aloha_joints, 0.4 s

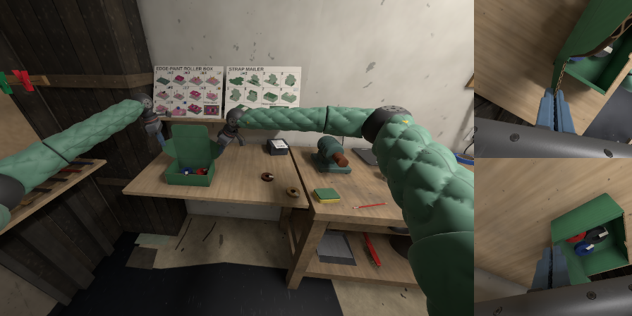R joints 100 35 -100 96 -87 59 3, 873 -29 143, 26 35 -90, -85 53 -4, 2. L joints 82 40 -68 79 87 -96 -47, 941 263 176, 6 -19 -98, -99 -9 -4, 2. Torso joints 640. Base. Head -8 31. Camera 155 -11 541, 84 -12 -52, -14 -99 0
[1.436, 0.691, -1.189, 1.376, 1.515, -1.672, -0.820, 0.02, 1.738, 0.604, -1.745, 1.683, -1.516, 1.026, 0.060, 0.02, 0.640, 0.000, 0.000, 0.000, -0.141, 0.540]

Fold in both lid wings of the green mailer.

[1.424, 0.741, -1.193, 1.491, 1.471, -1.606, -0.462, 0.03, 1.794, 0.581, -1.813, 1.775, -1.721, 1.017, 0.548, 0.03, 0.638, 0.000, 0.000, 0.000, -0.138, 0.540]
